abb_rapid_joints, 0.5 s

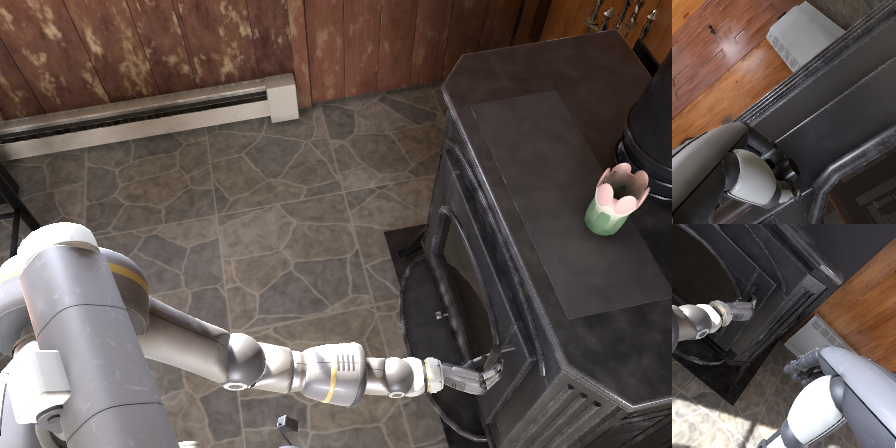R joints 142 35 -117 139 -139 83 -67, 594 -64 766, 0 0 -100, 100 0 0, 81, tips 13 -10 103, 18 89 104, 3 90 105, -11 90 102, -24 88 86. L joints 71 -4 -9 45 3 19 -85, 908 119 602, 88 47 -6, -47 87 -11, 0, tips 12 -31 106, 17 -46 105, 4 -41 105, -11 -44 102, -23 -55 92. Torso joints 60. Camera 544 -237 1738, 9 54 -84, 98 -21 -2
T_ROB_R: MoveAbsJ [142.4,34.6,-116.6,138.9,-138.8,83.4,-66.6], vmax, fine, tool0;
T_ROB_R: g_MoveTo 80.6;
T_ROB_R: Set_thumb [12.5,-10.4,103.3];
T_ROB_R: Set_index [17.8,89.0,104.3];
T_ROB_R: Set_middle [3.3,89.6,105.3];
T_ROB_R: Set_ring [-10.6,89.9,102.2];
T_ROB_R: Set_little [-23.7,87.8,85.8];
T_ROB_L: MoveAbsJ [71.0,-3.6,-9.1,45.2,3.0,19.3,-85.0], vmax, fine, tool0;
T_ROB_L: g_MoveTo 0.2;
T_ROB_L: Set_thumb [11.9,-30.9,105.5];
T_ROB_L: Set_index [17.5,-46.0,104.8];
T_ROB_L: Set_middle [3.6,-41.4,105.0];
T_ROB_L: Set_ring [-10.5,-44.2,102.4];
T_ROB_L: Set_little [-23.5,-54.7,91.8];
Set_torso [60.2];

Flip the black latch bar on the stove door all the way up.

T_ROB_R: MoveAbsJ [142.5,34.7,-116.6,139.1,-138.8,83.5,-66.5], vmax, fine, tool0;
T_ROB_L: MoveAbsJ [72.6,-2.3,-20.2,44.9,29.5,25.2,-74.9], vmax, fine, tool0;
T_ROB_L: g_MoveTo 0.0;
T_ROB_L: Set_thumb [17.5,-67.8,83.4];
T_ROB_L: Set_index [15.7,-25.1,93.9];
T_ROB_L: Set_middle [4.6,-31.4,99.0];
T_ROB_L: Set_ring [-9.5,-38.2,99.4];
T_ROB_L: Set_little [-22.5,-49.8,90.9];
